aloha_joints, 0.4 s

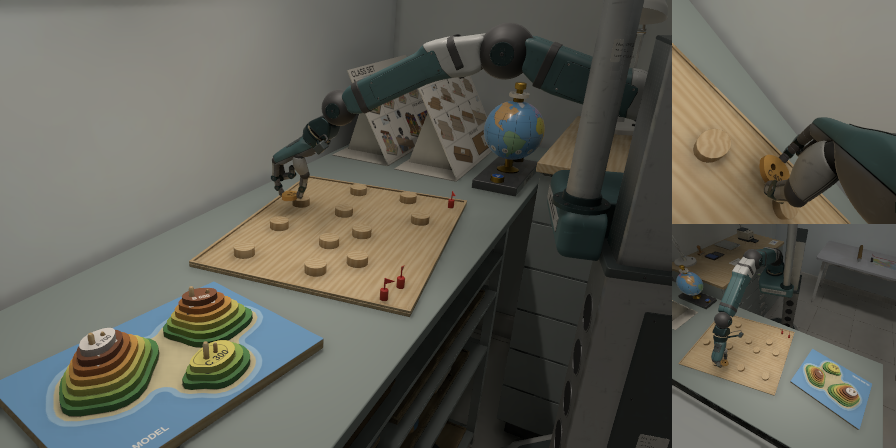R joints -80 65 54 23 -5, 182 756 60, 5 0 -100, 11 99 1, 18, tips 15 23 124, 14 68 126, 7 45 63. Torso joints 598. Base. Camera -1021 350 541, 89 22 -40, 25 -97 3
[-1.395, 1.140, 0.944, 0.405, -0.086, 0.19, 0.015, 0.023, 0.124, 0.014, 0.068, 0.126, 0.007, 0.045, 0.063, 0.598, 0.000, 0.000, 0.000]

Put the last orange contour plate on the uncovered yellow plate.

[-1.476, 0.809, 1.510, 0.177, -0.079, 0.04, 0.016, 0.039, 0.120, 0.017, 0.052, 0.121, 0.007, 0.045, 0.063, 0.598, 0.000, 0.000, 0.000]
